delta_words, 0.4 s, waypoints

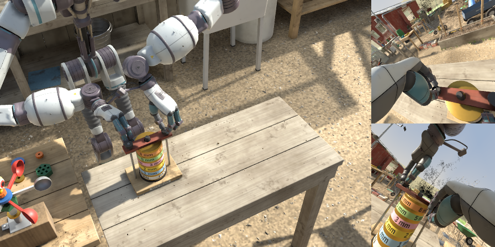R -279 1108 1021, 41 67 -62, 36 -74 -56, 10, tips 22 42 154, 33 73 155, 9 73 155. L -128 1062 1045, -1 100 -2, -88 0 48, 11, tips 23 -44 152, 33 -73 154, 9 -76 154. Base. Camera 2088, -4 71 70, 100 5 0

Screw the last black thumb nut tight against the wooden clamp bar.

R right 5 near 15 ccw 3 open 3t500500500i500500500m500506502 L right 2 down 7 away 2 tipaway 1 ccw 5 tipright 1 open 7t498504501i500496501m500499500 B500500500
